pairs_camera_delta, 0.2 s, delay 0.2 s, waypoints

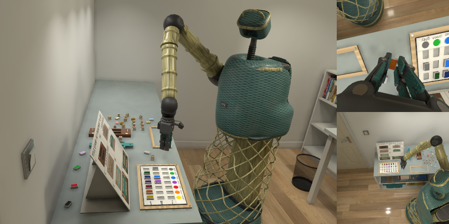R -16 180 1472, -9 92 37, -33 33 -89, 18. Base. Camera 799, 9 -92 -37

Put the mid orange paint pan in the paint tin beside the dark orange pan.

position x=-4 y=+20 z=-104 rotation rx=+0.8 ry=-9.0 rz=-3.5 grip=-18 | base forward=+0 left=+0 turn_left=+0.0
